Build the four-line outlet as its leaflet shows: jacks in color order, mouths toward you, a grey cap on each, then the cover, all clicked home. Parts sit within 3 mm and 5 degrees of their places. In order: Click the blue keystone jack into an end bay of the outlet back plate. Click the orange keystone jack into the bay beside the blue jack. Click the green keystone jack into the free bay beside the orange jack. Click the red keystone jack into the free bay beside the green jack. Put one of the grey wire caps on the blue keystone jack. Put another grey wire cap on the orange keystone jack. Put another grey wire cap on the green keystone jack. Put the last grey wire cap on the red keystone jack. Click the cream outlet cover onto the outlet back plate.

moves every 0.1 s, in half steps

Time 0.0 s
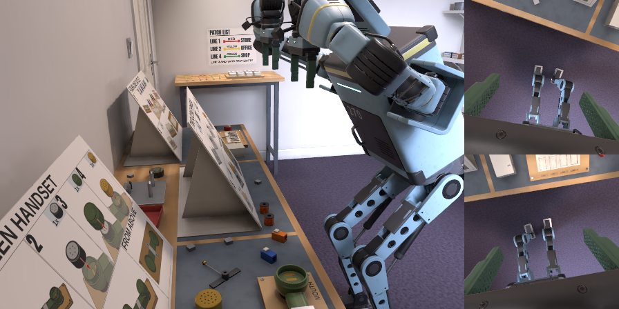C521 R531543587500600499479501598110e534523655 L549547516501600500479500598110e578527454

hold
B504498499
B515493495
B529486490
B541480486
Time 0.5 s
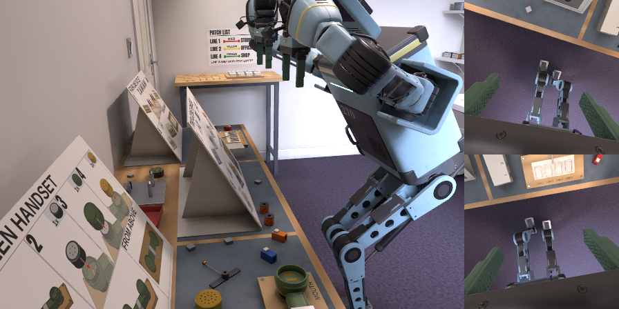C521 R523542591499600499481500598110e529523658 L539546520500600500481500598110e570527457

B547477484
B548477484
B544478485
B534483489
B521490493
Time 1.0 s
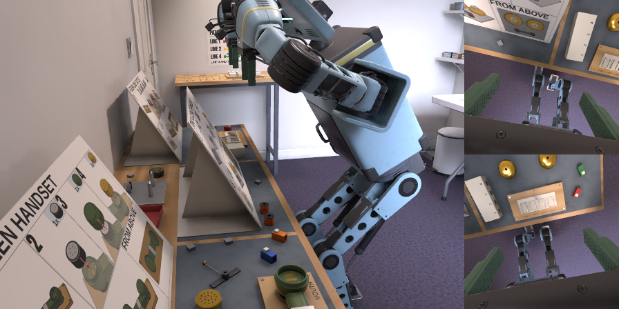C521 R497543605500600499487501599110e507523671 L509547533501600500486500599110e537527468

hold
hold
hold
hold
hold
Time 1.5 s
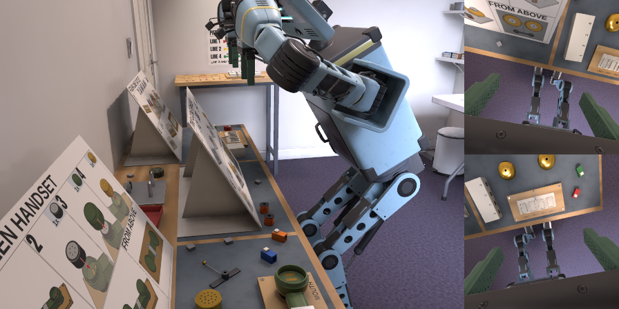C521 R498543605500600499487501599110e506523672 L510547533501600500486500599110e535527469

hold
hold
R502502500500500500460 L503500497500500500460
R494512509500504500460e507496514 L500506484500500500460e517496484
R487526517502512500460e515492529 L501514465500502502460e534494465
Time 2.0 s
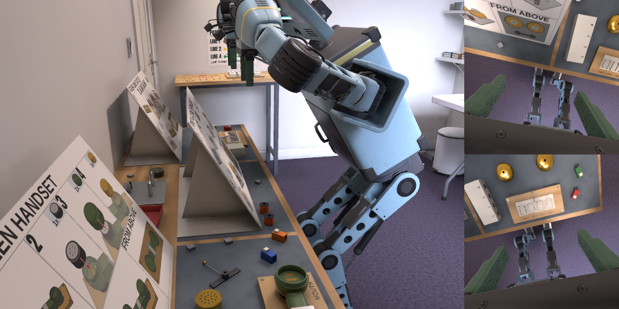C521 R496545606500600500489500599087e507523673 L510548530501600500486500599087e536527467

R481540528502534500460e525488541 L504522435500508502460e557496444
R477552535500558500460e525500548 L507532407500514500460e575504430
R474556537498572500464e517516546 L508538388500518500460e580526428
R472560538500582500500e514522543 L506542378500522500500e586534431
R472558538500584500500e513520538 L505544373498526500500e588540440
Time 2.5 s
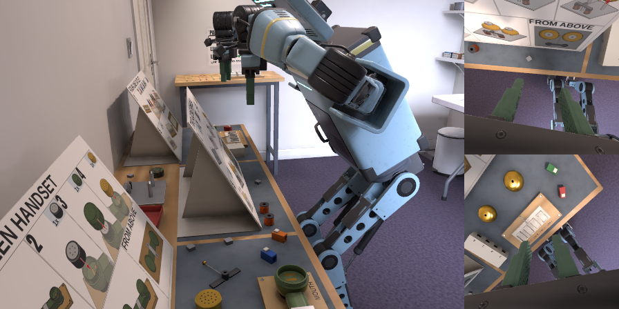C521 R490560616500600500549500587030e512525685 L512558502500600501503499600042e556531450

R474552537500586502500 L508544372498528500500e581548448
R477550533500586502500 L507544374498528500500e579552456
R477550533500586500500 L507544374498528500500
R477550533500586500500 L508544372498530500500
R478548531500584500500 L505542375498530500500
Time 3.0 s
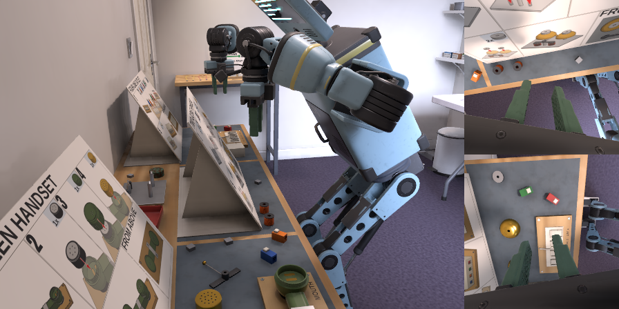C521 R483574625500600500597500523030e515530693 L514570467500600500530499595030e577544439

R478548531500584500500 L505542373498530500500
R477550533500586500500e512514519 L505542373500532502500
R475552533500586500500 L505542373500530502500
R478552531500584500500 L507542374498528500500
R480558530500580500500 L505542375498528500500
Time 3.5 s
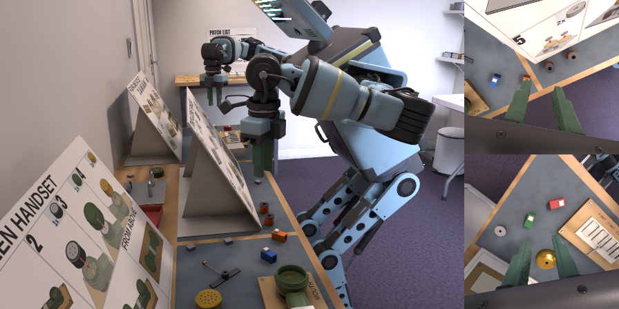C521 R477588634500600500584500445030e518536699 L516582432501600501556499583030e589551437

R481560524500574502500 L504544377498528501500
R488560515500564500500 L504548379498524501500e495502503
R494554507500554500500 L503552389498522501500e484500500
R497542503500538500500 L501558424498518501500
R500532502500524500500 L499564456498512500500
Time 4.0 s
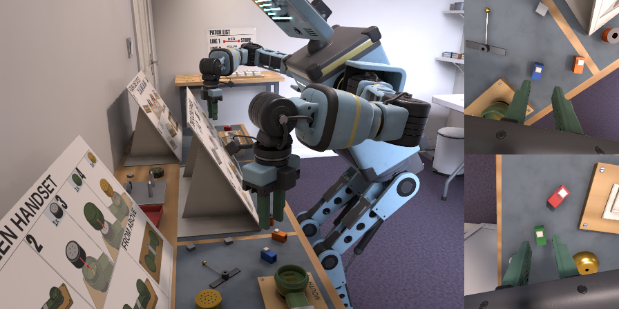C521 R475603637500600500546500411030e518541701 L518597405500600501571499570030e588552437

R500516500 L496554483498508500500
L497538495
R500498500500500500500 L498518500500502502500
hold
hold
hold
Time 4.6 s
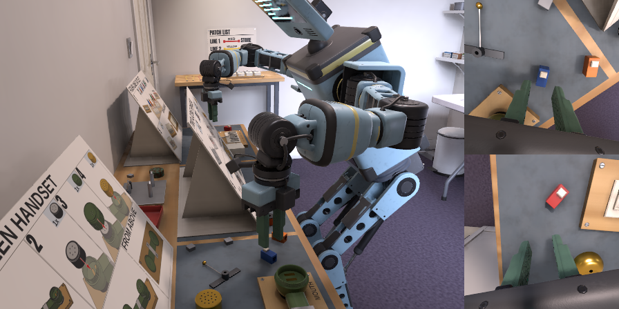C521 R475604637500600500544500410030e518542701 L518604403500600500574500568030e587554437

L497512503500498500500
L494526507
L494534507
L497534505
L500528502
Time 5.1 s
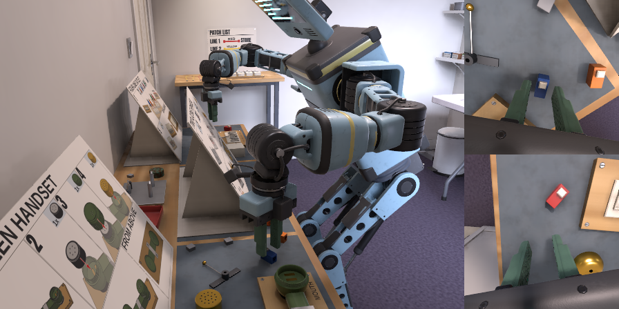C521 R475604637500600500544500410030e518542701 L517610405500600500573500568030e587555437

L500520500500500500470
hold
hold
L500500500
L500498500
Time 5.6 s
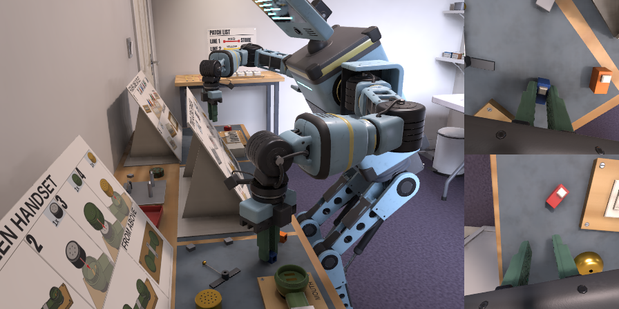C521 R475604637500600500544500410030e518542701 L517613405500600500573500568015e587555437

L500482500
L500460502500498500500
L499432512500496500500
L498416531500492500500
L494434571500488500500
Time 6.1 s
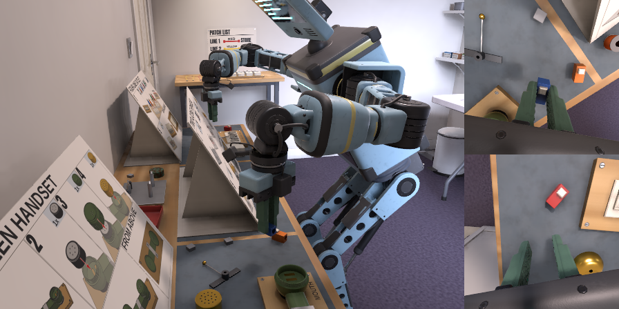C521 R475604637500600500544500410030e518542701 L516597410499600500570501572015e588553437

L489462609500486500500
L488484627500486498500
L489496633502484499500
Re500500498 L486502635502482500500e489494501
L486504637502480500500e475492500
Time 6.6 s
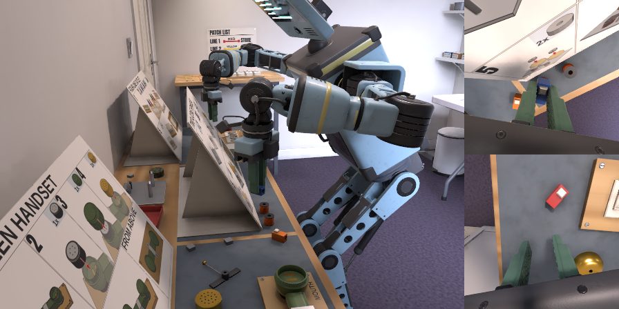C521 R475604637500600500544500410030e518542701 L513594445499600499558501582015e589553437

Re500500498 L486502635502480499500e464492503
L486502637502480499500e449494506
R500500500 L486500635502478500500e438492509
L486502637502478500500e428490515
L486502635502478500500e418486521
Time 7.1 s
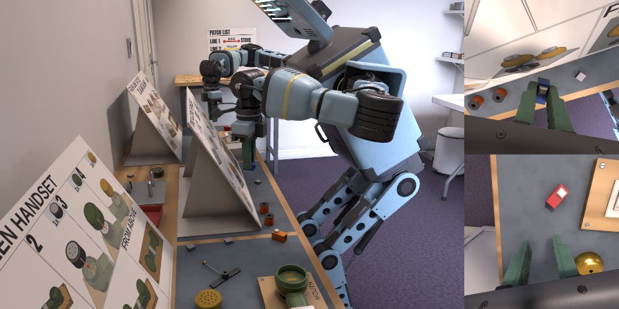C521 R475604637500600500544500410030e518542701 L509594482500600499540501592015e575550439

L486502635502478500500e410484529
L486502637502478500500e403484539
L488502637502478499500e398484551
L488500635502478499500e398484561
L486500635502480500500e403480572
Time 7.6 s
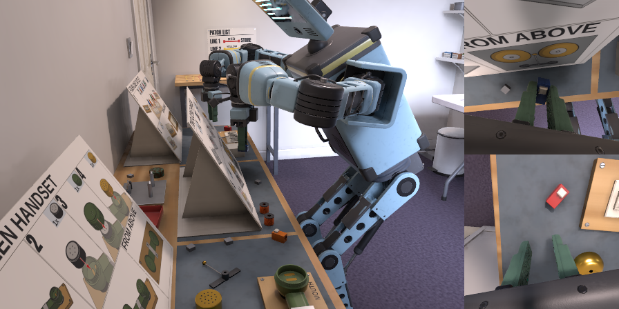C521 R475604637500600500544500410030e518542701 L505594519500600499520501598015e548546451

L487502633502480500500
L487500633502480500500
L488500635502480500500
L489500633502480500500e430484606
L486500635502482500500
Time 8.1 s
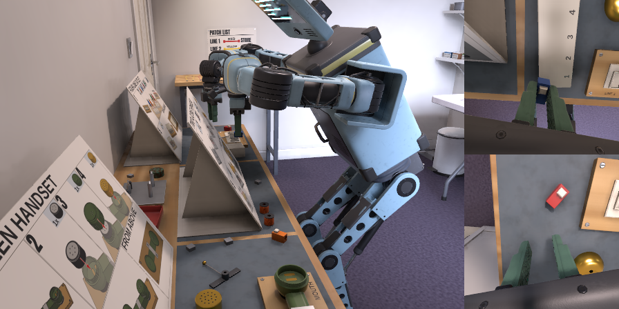C521 R475604637500600500544500410030e518542701 L502595556500600499501501600015e523541479

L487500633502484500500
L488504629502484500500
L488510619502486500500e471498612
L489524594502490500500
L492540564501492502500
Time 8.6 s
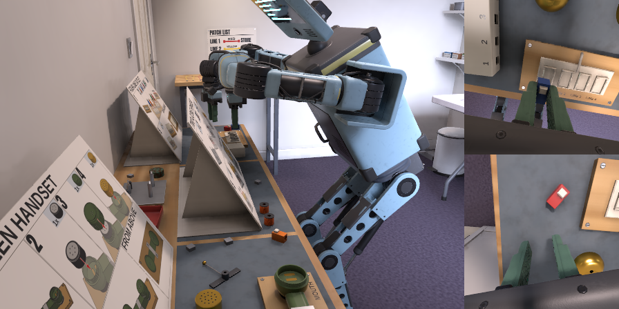C521 R475604638500600500544500410030e518542701 L499599587501600499488501599015e513541509

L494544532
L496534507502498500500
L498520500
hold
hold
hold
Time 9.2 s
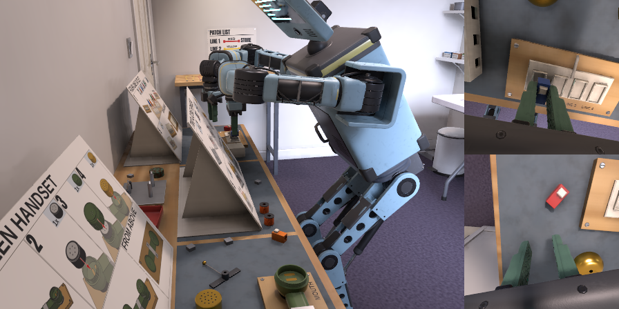C521 R475604637500600500544500410030e518542701 L499605589500600500487500599015e512546513

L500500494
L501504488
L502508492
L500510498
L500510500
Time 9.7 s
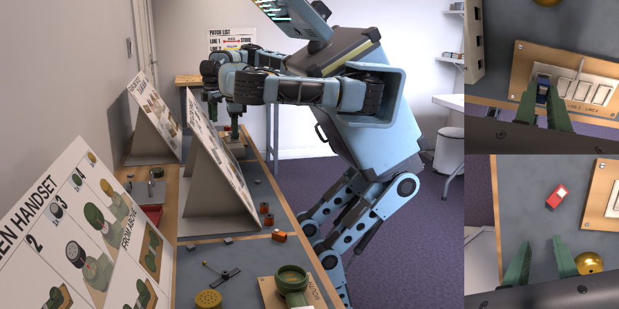C521 R475604637500600500544500410030e518542701 L499606588500600500487500599015e512547512

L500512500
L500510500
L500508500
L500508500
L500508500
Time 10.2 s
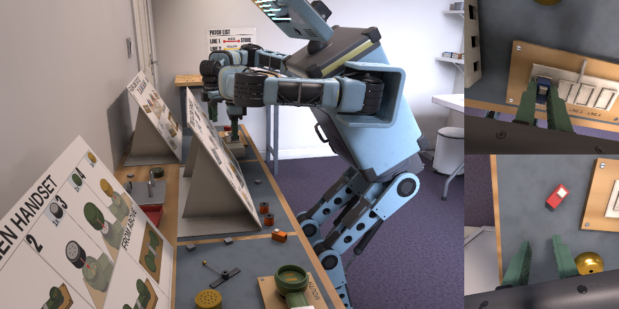C521 R475604637500600500544500410030e518542701 L499609588500600500487500599015e512548512

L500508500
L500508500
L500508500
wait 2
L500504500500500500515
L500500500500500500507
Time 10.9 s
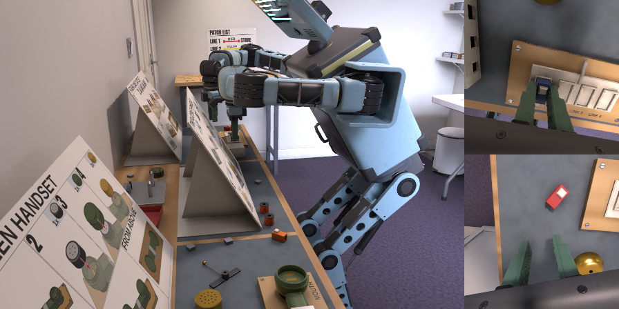C521 R475604637500600500544500410030e518542701 L499609588500600500487500599023e512548512

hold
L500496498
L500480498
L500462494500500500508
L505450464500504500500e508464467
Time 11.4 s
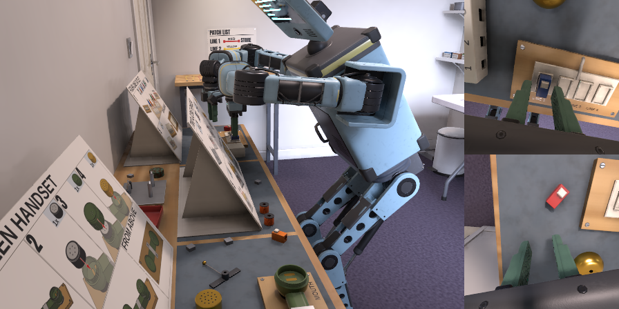C521 R475604638500600500544499410030e518542701 L499604586500600500487500599030e512546511

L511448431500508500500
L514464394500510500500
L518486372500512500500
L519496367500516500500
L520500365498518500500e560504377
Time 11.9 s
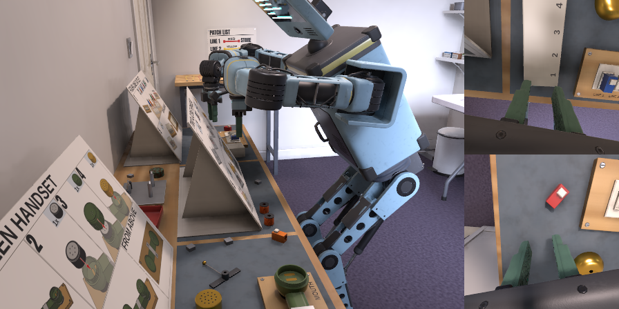C521 R475604637500600500544499410030e518542701 L504597555500600501499499600030e521543483

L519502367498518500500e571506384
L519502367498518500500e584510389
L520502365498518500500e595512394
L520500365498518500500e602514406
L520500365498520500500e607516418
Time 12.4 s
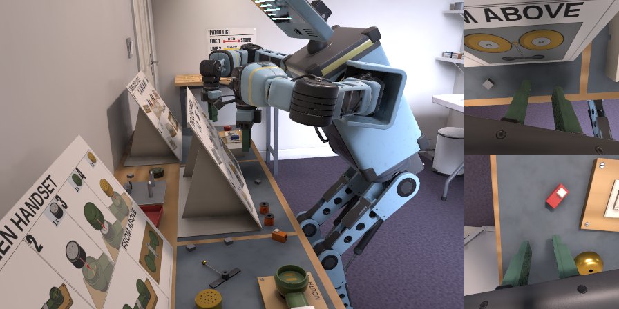C521 R475604637500600499544499410030e518542701 L509597518499600501517500599030e545545453

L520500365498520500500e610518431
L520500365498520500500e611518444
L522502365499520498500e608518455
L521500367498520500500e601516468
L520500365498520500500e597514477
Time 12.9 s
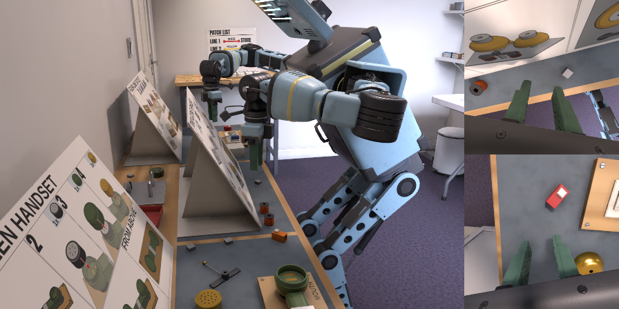C521 R475604637500600500544499410030e518542701 L515597481500600501536500593030e577550438

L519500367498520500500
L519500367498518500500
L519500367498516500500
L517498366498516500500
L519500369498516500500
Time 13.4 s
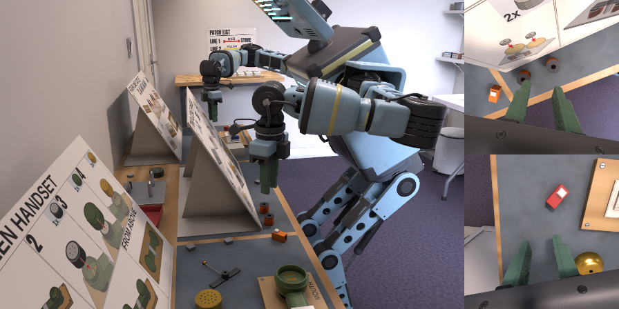C521 R475604637500600500544500410030e518542701 L521597444500600501551499586030e596553436

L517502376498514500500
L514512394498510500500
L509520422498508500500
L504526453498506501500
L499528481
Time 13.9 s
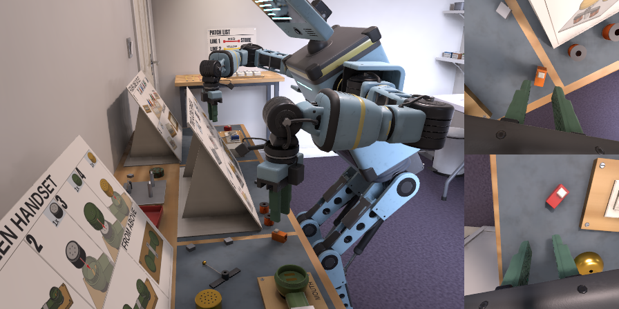C521 R475604637500600500544500410030e518542701 L524602422500600500558500582030e600554436

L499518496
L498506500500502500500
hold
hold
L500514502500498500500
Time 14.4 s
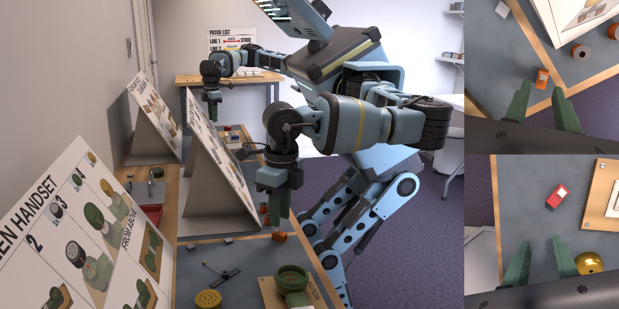C521 R475604637500600500544500410030e518542701 L524604422500600500559500581030e600554436

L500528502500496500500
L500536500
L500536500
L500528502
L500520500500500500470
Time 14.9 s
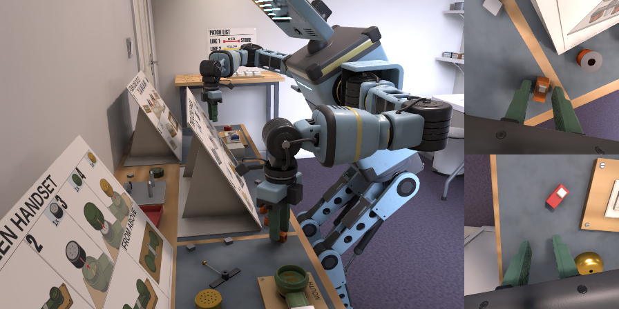C521 R475604637500600500544500410030e518542701 L524612422500600500557500582029e600555436

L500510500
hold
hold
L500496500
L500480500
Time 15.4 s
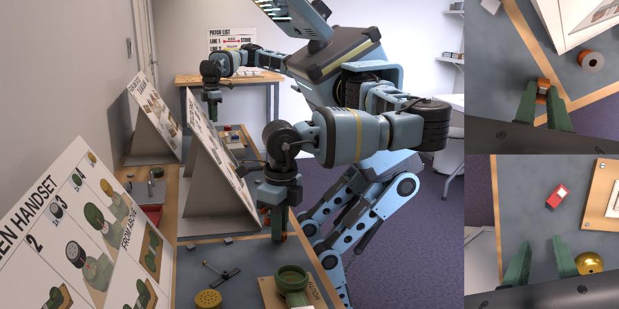C521 R475604637500600500544500410030e518542701 L524612422500600500557500582015e600555436

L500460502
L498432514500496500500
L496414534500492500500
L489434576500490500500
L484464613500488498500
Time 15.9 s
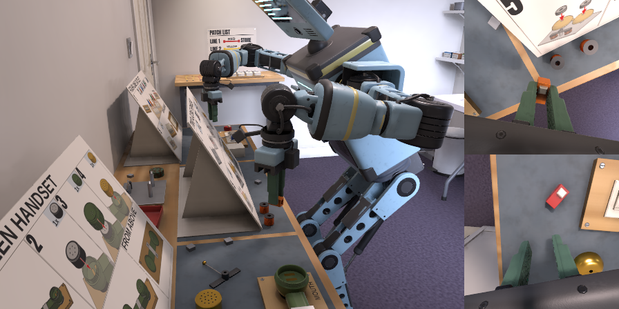C521 R475604637500600500544500410030e518542701 L522595435499600500552501585015e599554436

L479488633500488498500
L478498635500486500500
L480502637502484500500
L479502639502484500500
L479502639502482500500
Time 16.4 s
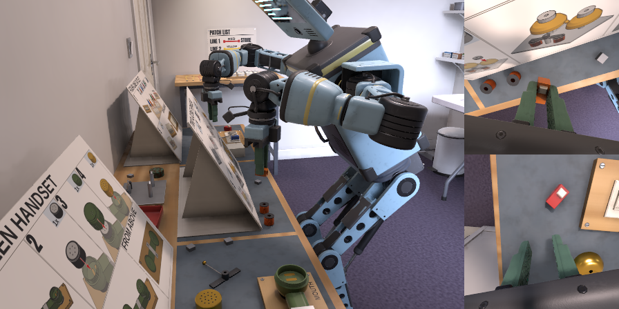C521 R475604637500600500544500410030e518542701 L516594472500600499539501592015e586554437

L477502639502482500500
L479504639502482499500
L480502637502482499500
L480500637502482500500
L478500635502482500500e397436556
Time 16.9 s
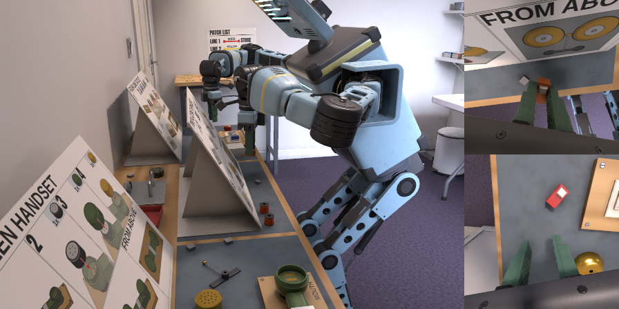C521 R475604637500600500544500410030e518542701 L511594510501600499523500597015e557555446

Re500500500 L479502639502482500500e402414570
L479500639502480500500e398446586
L480500637502480500500e402476595
L478500635502482500500e410486603
Re500504500 L480500637502482500500e418488613
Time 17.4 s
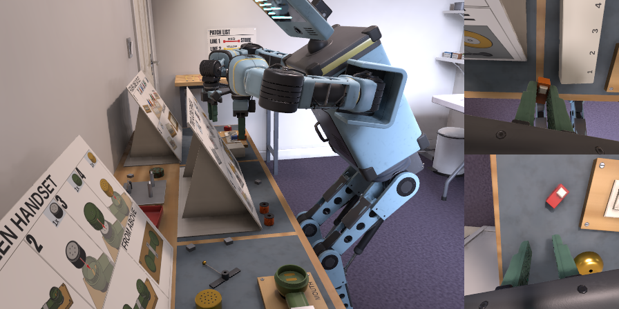C521 R475604637500600500544500410030e518542701 L505594547501600499505501600015e529541470

L480502637502484500500e431492619
L480500635502484500500e445490620
L478498635502484500500
L479506633502486500500
L480510627501488502500
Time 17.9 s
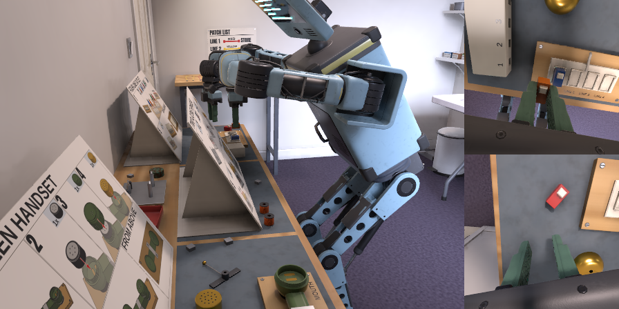C521 R475604638500600500544500410030e518542701 L500595584501600499490501600015e514540505

L484530597501490502500
L488546563502494500500e493518560
L493546529e497520528
L496536507502498500500
L498522500
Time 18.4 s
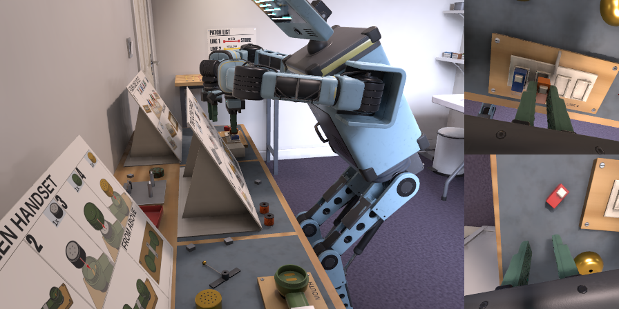C521 R475604637500600500544500410030e518542701 L498605596500600500486500599015e512545520

hold
hold
hold
L500506500
L500512500
L500512500
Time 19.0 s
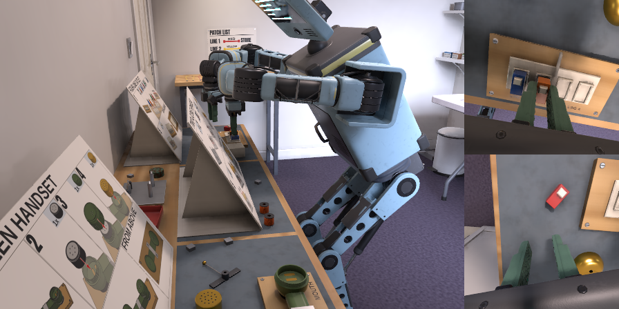C521 R475604637500600500544500410030e518543701 L498607596500600500486500599015e512546520

L500508500
L500506500
L500508500
L500508500
L500506500
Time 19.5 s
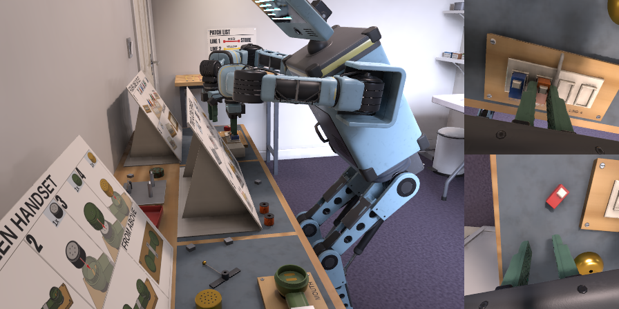C521 R475604637500600500544500410030e518543701 L498609596500600500486500599015e512547520

hold
hold
R500486500 L500502500500502500514
R495472495502502500500 L500500500500502500507
R480470472502506500500
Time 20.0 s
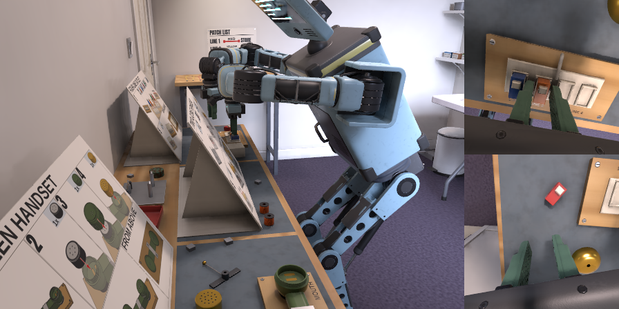C521 R474600636500600500543500410030e518541700 L498609596500600499487501599022e512547520

R467478450500508500500 L500496500
R464498447500508500500 L500482500
R470522457500508500500 L501466494500498500508
R484530475 L506452468500494500500
R496526493500504502500e494506492 L509446438500490500500e508464436
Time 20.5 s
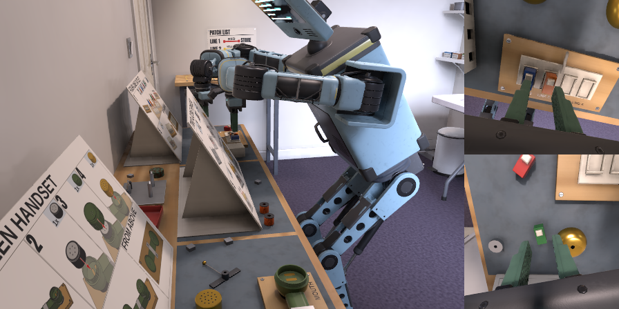C521 R467603626500600500537500407030e509541690 L499601591500600500484500599030e512544517

R500516498 L516462405500486500500e514472403
R500504500500500500500 L520484381500480500500e523484384
L522496372500478500500
L523500370500476500500
L523498370498474500500
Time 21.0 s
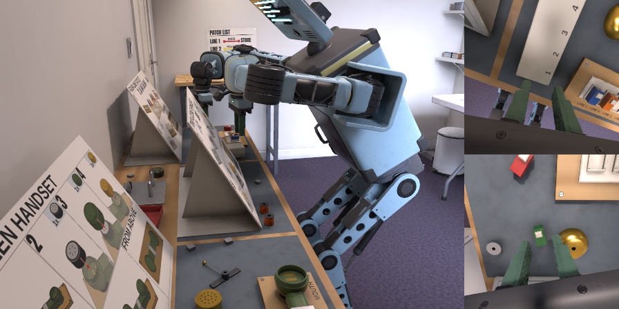C521 R467604626500600500536500407030e509542690 L505597558499600501465499593030e520540486

L523502370498472500500e567500383
L523502370498472500500e578502386
L523502370499474498500e586510396
L523502370499474498500e597514403
L522502372500474500500e604518415
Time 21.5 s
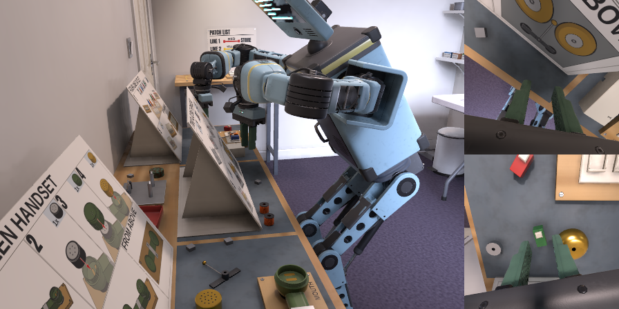C521 R467604626500600500536500407030e509541689 L511597522500600500442500581030e543542456

L523502376498478500500e608518424
L521504384498480500500
L517516407498484500500
R500502500 L512530429498488500500
L505532462
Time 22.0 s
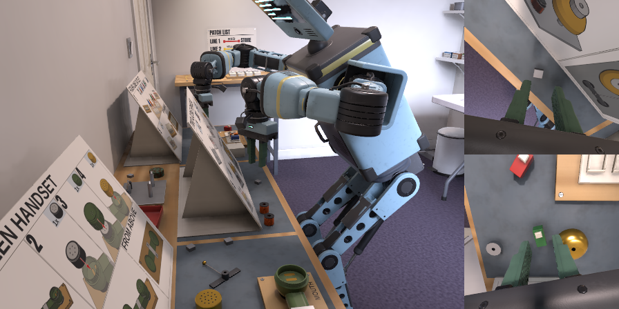C521 R467604626500600500536500407030e509541689 L516601497500600500430500572030e568548441

L502530486500496500500
L500518498
hold
L500500502
hold
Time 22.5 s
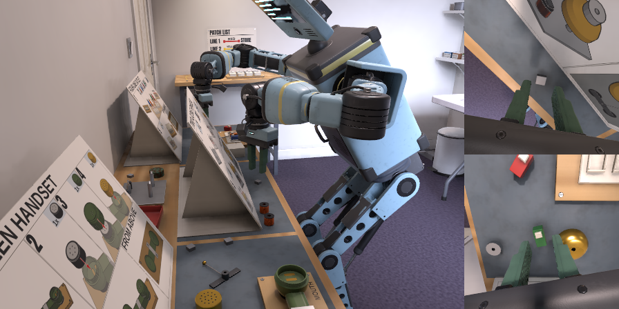C521 R467604626500600500536500407030e509541689 L516605496500600500429500571030e570550440

R500502500
R497514503500498500500
R497526505500496500500
R497534503
R498536501
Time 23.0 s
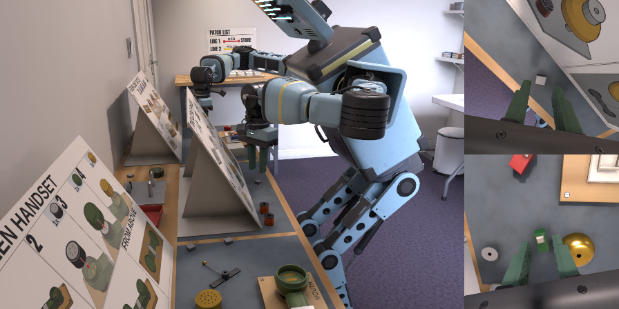C521 R466610626500600500538500407030e509544690 L516605496500600500429500571030e569550440

R500530502
R500520502500500500470
R500510500
hold
hold
